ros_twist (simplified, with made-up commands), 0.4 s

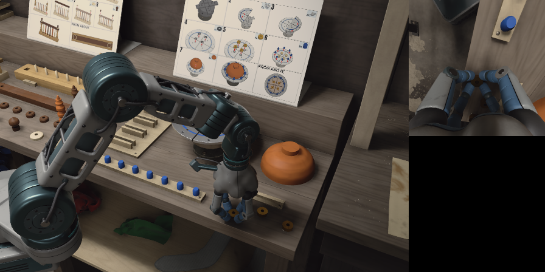R 576 -80 18, 0 0 -100, 96 29 0, 20, tips 0 -19 157, 20 0 157, 0 20 157, -20 0 157. Base. Camera 306 -744 786, 22 77 -60, 96 -28 0

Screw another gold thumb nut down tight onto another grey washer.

twist: {linear: {x: 0.002, y: 0.019, z: 0.104}, angular: {x: 0.00, y: 0.00, z: 0.21}}
gripper: {position: 0.005}
thumb: {thumb_x: 0.000, thumb_y: 0.003, thumb_z: -0.001}
index: {index_x: -0.004, index_y: 0.000, index_z: -0.002}
middle: {middle_x: 0.000, middle_y: -0.004, middle_z: -0.002}
ring: {ring_x: 0.004, ring_y: 0.000, ring_z: -0.003}
cmd_vel: {linear: {x: 0.000, y: 0.000}, angular: {z: 0.000}}
